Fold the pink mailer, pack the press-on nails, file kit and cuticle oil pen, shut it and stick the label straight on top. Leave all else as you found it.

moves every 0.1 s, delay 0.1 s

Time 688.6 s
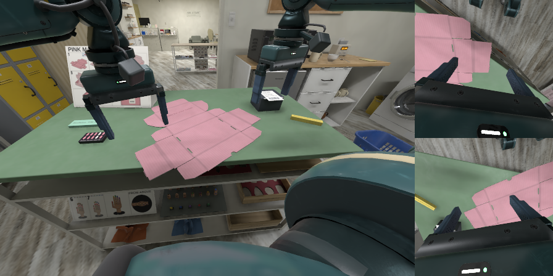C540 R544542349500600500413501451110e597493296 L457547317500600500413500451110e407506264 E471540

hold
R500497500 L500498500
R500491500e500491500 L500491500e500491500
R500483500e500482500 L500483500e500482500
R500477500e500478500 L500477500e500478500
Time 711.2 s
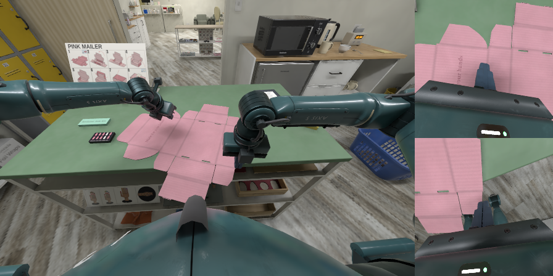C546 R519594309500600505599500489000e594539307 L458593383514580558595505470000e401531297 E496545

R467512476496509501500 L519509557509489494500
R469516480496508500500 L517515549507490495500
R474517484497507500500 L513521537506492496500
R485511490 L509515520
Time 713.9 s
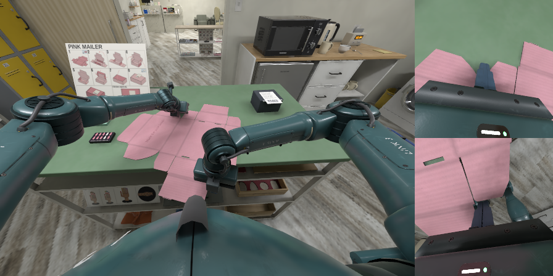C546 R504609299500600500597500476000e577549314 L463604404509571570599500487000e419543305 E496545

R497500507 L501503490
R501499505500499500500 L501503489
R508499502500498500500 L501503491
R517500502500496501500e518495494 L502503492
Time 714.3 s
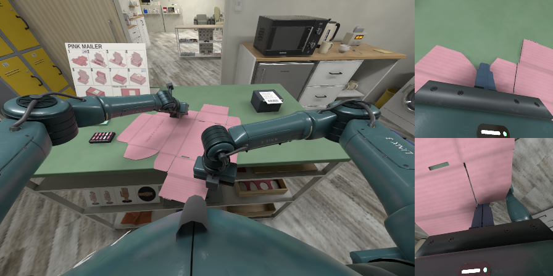C546 R505609301500600500597500478000e578549313 L463604401509571570599500487000e417542305 E496545

R522501503500493500500e524492493 L502503490
R526500503500492500500e525493490 L501503488
R527499504500492500500e528497487 L500503486
R528500505500491500500e529497485 L499503485
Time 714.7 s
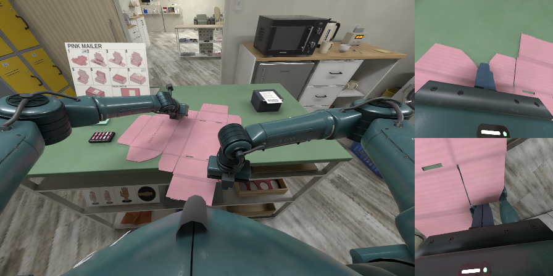C546 R516608302500600500599500489000e590546309 L463604397509571570599500487000e414541303 E496545

R528501506500490500500 L498503484
R528500508500490500500 L497503484
R527500509500490500500 L497503483
R527500510500489500500 L496503481496500500500
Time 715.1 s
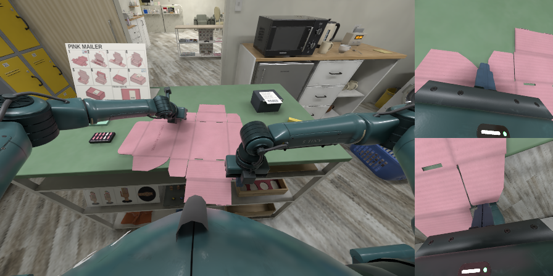C546 R529609306499600499600501506000e602545301 L462604390509571570599500487000e408540301 E496545

R527500511500488499500 L494503478494500500500
R527500513501487499500 L493504477491499501500
R525500515501487500500 L493504476487499502500
R524499516500487500500 L492505474486499502500e494488496
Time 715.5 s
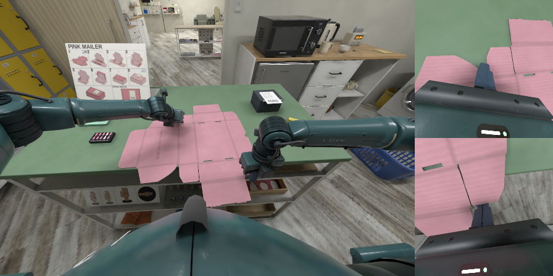C546 R540609311500600500597500523000e612543293 L459604382508579561599500488000e404537299 E496545

R522499517500487500500 L491505474486499502500
R517499515500489500500 L492506477488499502500
R511499511500492500500 L494506483491499501500
R505499505500495499500 L496505490
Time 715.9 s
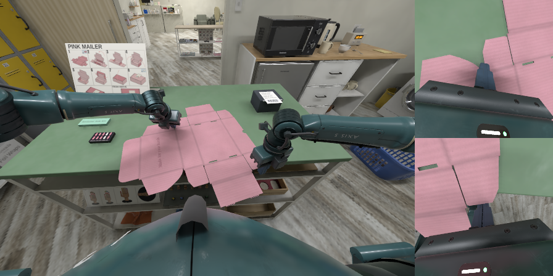C546 R547608317499600500592501539000e615542289 L457604373506587549599499489000e401533298 E496545

R502500502
R500501501500500500500
hold
R498497500 L498504500498500501500
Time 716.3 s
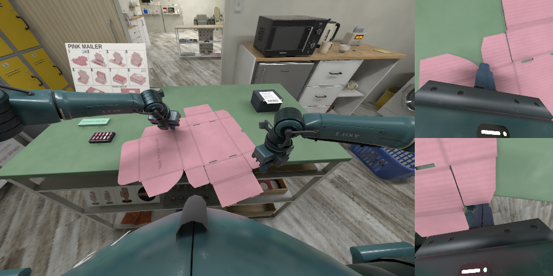C546 R548608318500600500592500540000e616542289 L457604372506588548599499489000e401533297 E496545

R493483497500501500500 L497501501
R485470494500503500500e494485509 L495498502498501501500
R470475492500506500500 L495494503498501501500
R455486491500508499500 L497491504498502501500
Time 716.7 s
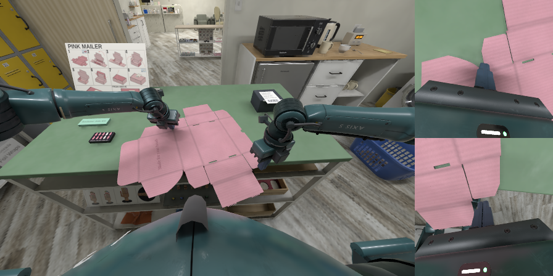C546 R541599315499600500593500536000e612537293 L456603373505589545599500488000e401533297 E496545

R449492490499509499500 L496493506497503502500
R448493491499509500500 L494496507496503503500
R448494490500509501500 L493497507496503503500
R448496490500509501500e450496527 L493498508496504502500e504500501
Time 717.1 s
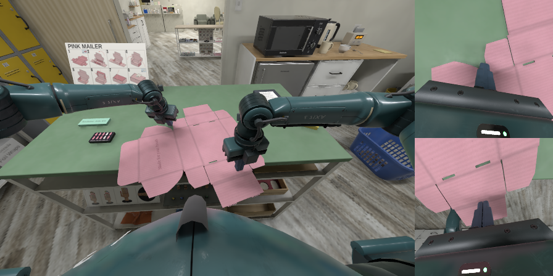C546 R515595310500600500598500521000e592537308 L453600376504592539598503483000e403532298 E496545

R448501490500509500500 L492499509495504503500e508501504
R448504490500510500500 L493500509495504503500e510500505
R448506489500510501500 L494501508495504503500
R449507489500509501500 L492503508495504503500
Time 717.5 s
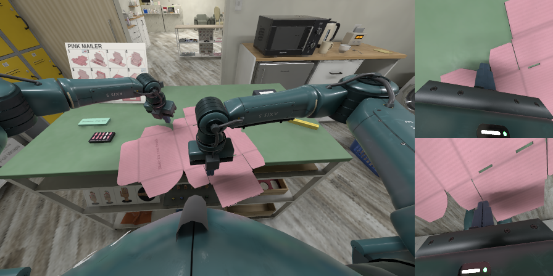C546 R492597306500600499600500506000e568536317 L450600379503595532597505476000e407532301 E496545

R454510490501508500500 L492503508496504502500
R462514492501507500500 L493503507496504502500
R478510496 L496502504
R493504499500501501500 L499501502
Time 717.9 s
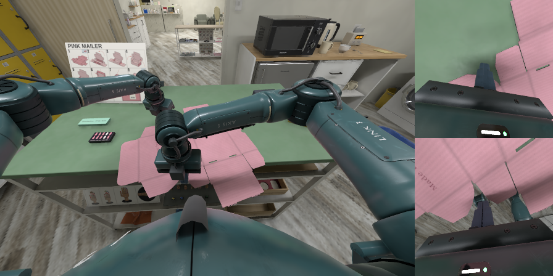C546 R479601303501600500600499498000e551540318 L447602382502596527596506472000e411534302 E496545

hold
hold
R498505501 L493504497499499501500
R496511501 L486508495498498501500
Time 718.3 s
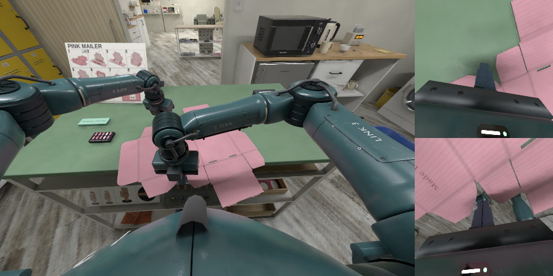C546 R478602303500600500600500498000e551540318 L446602381501596527596507472000e410534302 E496545

R496514500 L489508496498498500500
R499512500 L496506499
R500509500 L500504500
R500508500 L501504500
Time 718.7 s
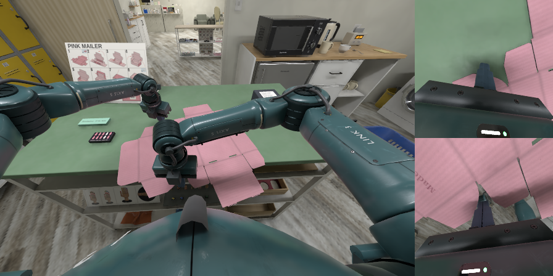C546 R477608303500600500600500498000e550543318 L443605380500597525596506474000e409535302 E496545

hold
hold
hold
hold
R500500504 L500504498
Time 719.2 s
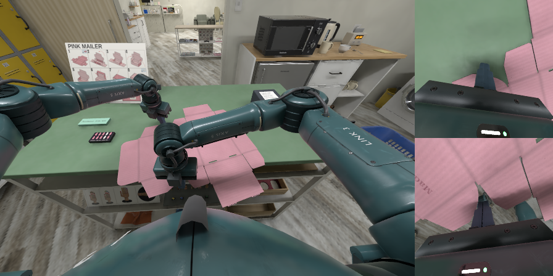C546 R477608303500600500600500498000e550544318 L443605380500597525596506474000e409535302 E496545

R501500506 L499504496
R505500502500497500500 L497505491497500500500
R510500497500495500500 L495505486494500500500
R514500495500493500500 L493505482492500501500
